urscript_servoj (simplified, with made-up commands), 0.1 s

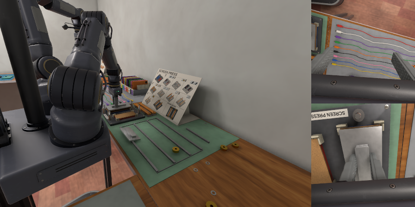R joints -59 72 -18 78 6 47 57, 385 191 53, 0 0 -100, 19 98 0, 24. L joints 15 -1 -16 85 -17 85 -32, 321 482 365, 0 0 -100, 0 100 0, 110. Torso joints 562. Base. Camera -60 -624 408, 66 66 -35, 72 -69 4
right: servoj([-1.0303, 1.2576, -0.3078, 1.3527, 0.1064, 0.8246, 0.9997])
right: rq_move(200)
left: servoj([0.2632, -0.0165, -0.2869, 1.4812, -0.3028, 1.4913, -0.5542])
left: rq_move(0)
set_torso([0.562])
set_base([0.000, 0.000, 0.0000])

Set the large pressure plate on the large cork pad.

right: servoj([-1.0264, 1.2752, -0.3058, 1.3515, 0.1071, 0.8062, 0.9997])
right: rq_move(214)
set_base([0.000, 0.000, -0.0001])
